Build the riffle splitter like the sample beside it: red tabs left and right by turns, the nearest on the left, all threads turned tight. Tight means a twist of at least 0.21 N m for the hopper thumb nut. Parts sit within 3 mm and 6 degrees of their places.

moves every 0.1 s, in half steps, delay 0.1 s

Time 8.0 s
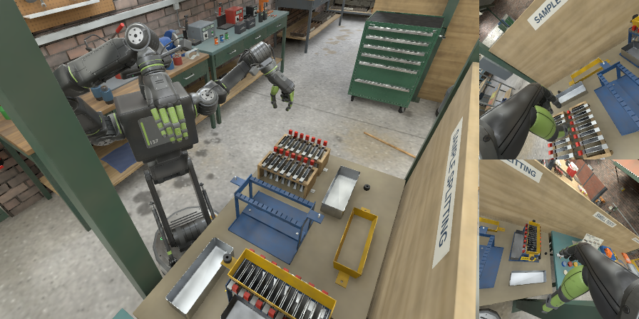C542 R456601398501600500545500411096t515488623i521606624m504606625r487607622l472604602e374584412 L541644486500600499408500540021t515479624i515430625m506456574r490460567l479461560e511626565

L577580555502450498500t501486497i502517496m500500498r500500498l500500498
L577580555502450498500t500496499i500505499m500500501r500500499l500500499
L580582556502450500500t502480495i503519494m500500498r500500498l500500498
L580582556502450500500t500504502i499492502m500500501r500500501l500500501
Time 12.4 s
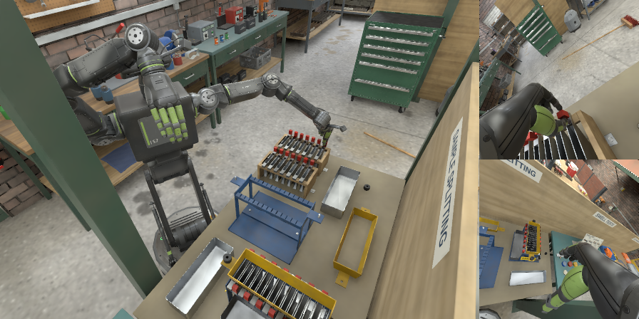C542 R456602398500600500545500410096t515488623i521606624m504606625r487607622l472604602e374584411 L608726530500600500445500417007t515469625i515436625m506457574r490460566l479461559e531646542

Li500504500
Li500505500
Li500505500
Li500505500
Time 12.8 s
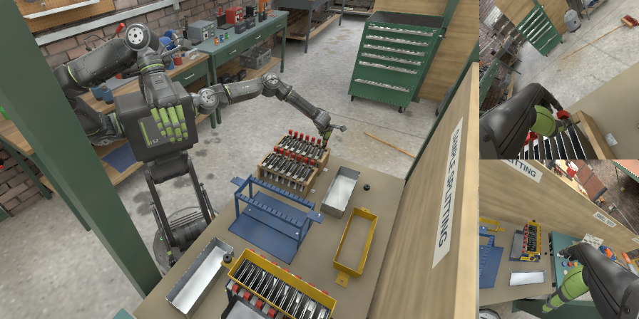C542 R456602398500600500545500410096t515488623i521606624m504606625r487607622l472604602e374584411 L608726530500600500445500417007t515471625i516441625m506457574r490460566l479461559e531646542

Lt500497499i500502499
Lt501492498i501505498m500500499r500500498l500500499
Lt501487497i501509496m500500497r500500497l501500497
Li502509497
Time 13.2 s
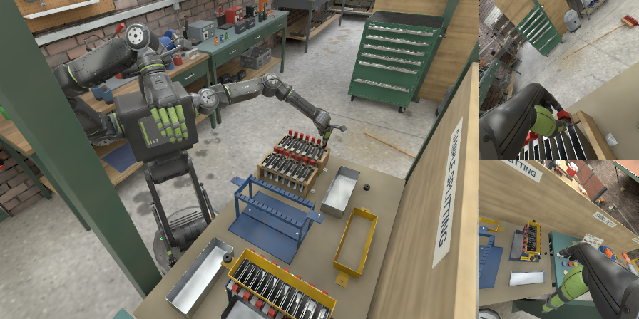C542 R456602398500600500545500411096t515488623i521606624m504606625r487607622l472604602e374584411 L608726530500600500445500417004t515469624i516444625m506456574r490460566l478461559e531646542

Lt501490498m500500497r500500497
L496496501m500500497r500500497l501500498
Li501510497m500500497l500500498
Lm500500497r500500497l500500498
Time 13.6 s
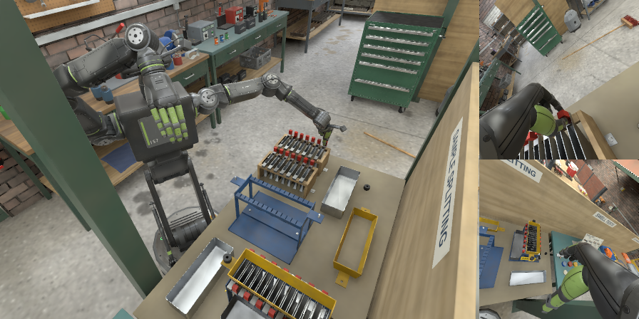C542 R456602398500600500545500410096t515488623i521606624m504606625r487607622l472604602e374584411 L608726530500600500445500417003t515468624i517444625m506456570r490460562l479461556e531646542

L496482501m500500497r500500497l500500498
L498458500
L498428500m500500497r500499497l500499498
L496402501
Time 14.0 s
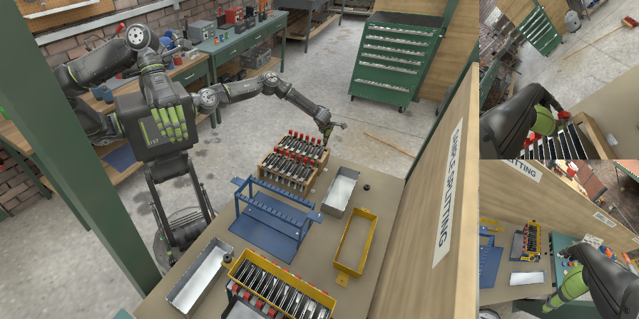C542 R456602398500600500545500410096t515488623i521606624m504606625r487607622l472604602e374584411 L608720530500600500445500417004t515469625i516445625m506456566r491460559l479461553e530645543

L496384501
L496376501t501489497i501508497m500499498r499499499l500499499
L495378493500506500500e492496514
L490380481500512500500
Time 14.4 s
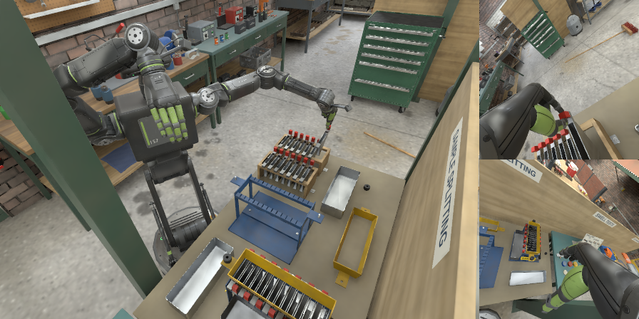C542 R456602398500600500545500410096t515488623i521606624m504606625r487607622l472604602e374584411 L608695530500600500444500417004t515469625i516444625m506456564r490459557l478459552e528639548

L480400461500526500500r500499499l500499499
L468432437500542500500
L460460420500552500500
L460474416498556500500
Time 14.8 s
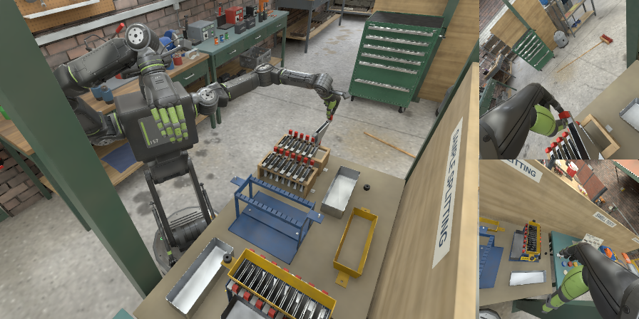C542 R456602398500600500545500410096t515488623i521606624m504606625r487607622l472604602e374584411 L603677519501600501426501433005t515469625i516444625m506455563r490458556l478458551e525638551

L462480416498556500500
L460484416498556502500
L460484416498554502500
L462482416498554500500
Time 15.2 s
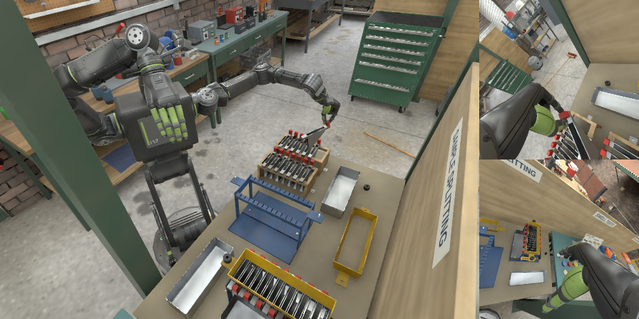C542 R456602398500600500545500410096t515488623i521606624m504606625r487607622l472604602e374584411 L595673501501600500405501470005t515469625i516444625m506455563r490458556l478458551e524637553

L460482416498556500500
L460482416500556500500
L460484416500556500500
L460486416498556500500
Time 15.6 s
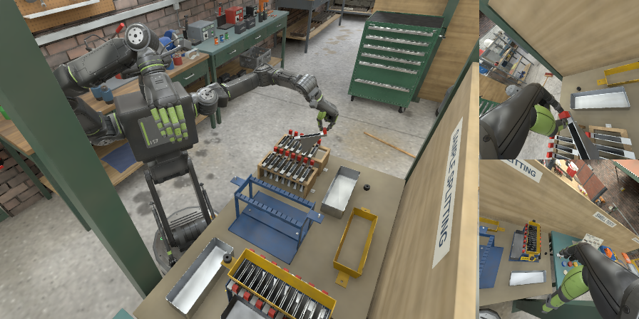C542 R456602398500600500545500410096t515488623i521606624m504606625r487607622l472604602e374584411 L587670482501600501401501512005t515469625i516444625m506455563r490458556l478458551e526638551

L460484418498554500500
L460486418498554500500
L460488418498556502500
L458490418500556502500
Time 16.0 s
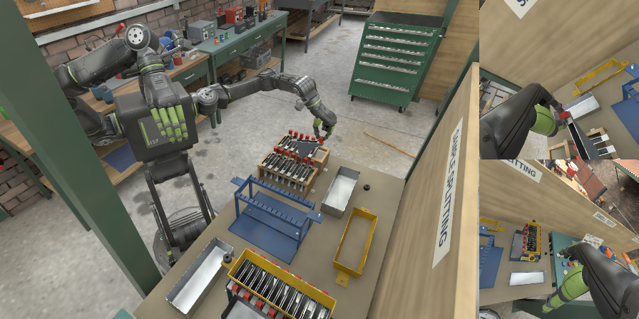C542 R456602398500600500545500410096t515488623i521606624m504606625r487607622l472604602e374584411 L579667463501600500414501552005t515469625i516444625m506455563r490458556l478458551e529642545

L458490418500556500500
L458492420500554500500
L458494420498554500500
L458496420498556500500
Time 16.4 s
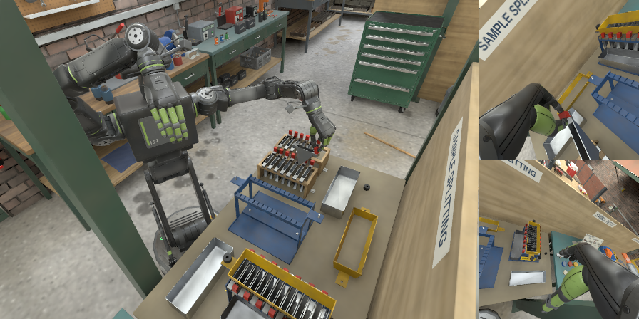C542 R456602398500600500545500410096t515488623i521606624m504606625r487607622l472604602e374584411 L570666445501600500443500582005t515469625i516444625m506455563r490458556l478458551e535647533

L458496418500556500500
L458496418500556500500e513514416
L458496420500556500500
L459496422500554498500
